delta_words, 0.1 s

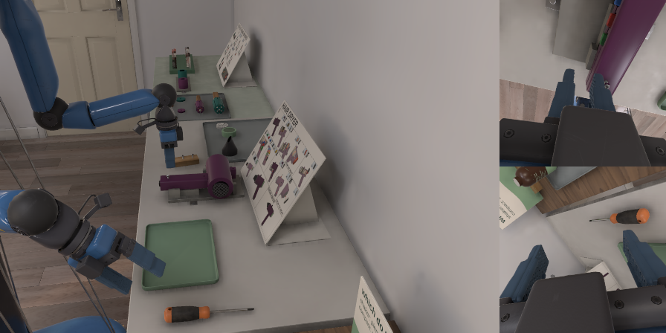R -199 588 626, 69 72 10, -72 65 24, 94. L -251 694 1262, 0 100 0, 25 0 -97, 22. Base. Camera 802, 0 49 87, 100 -1 0

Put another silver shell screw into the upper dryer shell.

R right 0 L right 4 down 12 away 51 ccw 10 B500500500
